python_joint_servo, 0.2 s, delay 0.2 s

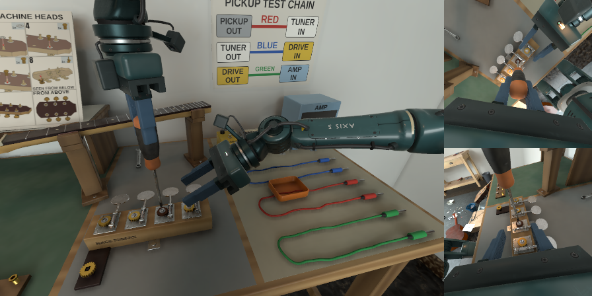R joints 109 47 -111 109 -29 34 -63, 434 -22 101, 0 86 -50, 100 0 0, 54. L joints 150 6 -132 79 -26 85 162, 434 39 237, 0 0 -100, -90 -44 0, 28. Torso joints 269. Base. Camera 117 -20 373, 85 -19 -49, -22 -97 0
right.servo_j([1.899, 0.827, -1.945, 1.911, -0.502, 0.602, -1.103])
right.gripper.move(0.054)
left.servo_j([2.613, 0.102, -2.298, 1.373, -0.453, 1.479, 2.821])
left.gripper.move(0.028)
torso.move(0.269)
base.move(0.000, 0.000, 0.000)

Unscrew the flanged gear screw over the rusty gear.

right.servo_j([1.896, 0.827, -1.946, 1.911, -0.503, 0.600, -1.106])
left.servo_j([2.499, 0.182, -2.097, 1.358, -0.637, 1.570, 2.047])
left.gripper.move(0.000)
torso.move(0.271)
